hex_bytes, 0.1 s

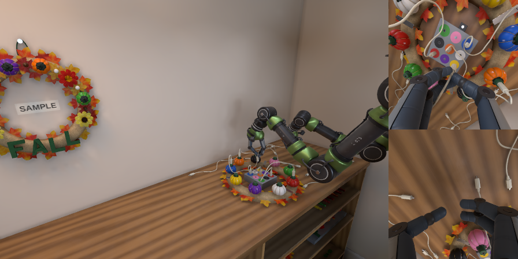R 583 542 1172, -2 100 -2, 21 -2 -98, 22, tips 0 -20 129, 12 19 131, -12 19 131. L 335 485 1016, 16 99 -5, -83 16 54, 0, tips 0 4 144, 12 -10 147, -12 1 144. Base. Camera 630, -1 31 95, 100 3 0

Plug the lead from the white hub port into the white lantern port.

801808819800800800D3C800800800800800800800800800813814823800800800FFF800800800800800800800800800800800800
